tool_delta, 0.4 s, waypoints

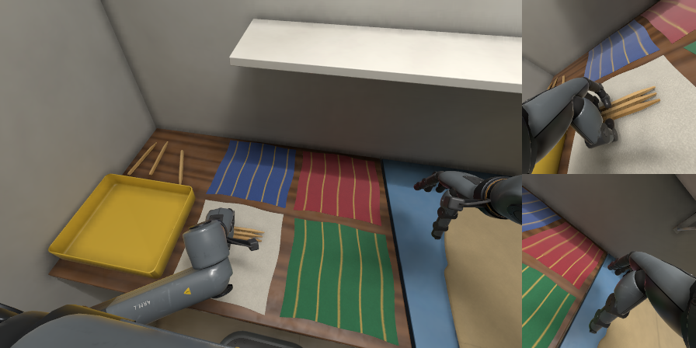R 370 442 268, 0 100 0, 21 0 98, 96, tips 17 -13 122, 29 106 123, 6 107 125, -18 107 121. L -91 615 287, 3 100 0, 9 -1 -100, 10, tips 17 -28 108, 26 -65 109, 6 -44 74, -13 -40 66. Base. Head 11 50. Camera 628, 0 77 64, 100 0 0

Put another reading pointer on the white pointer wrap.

Rt500500500 L500500487501500499501t500500500i499500500m500500501r500500501
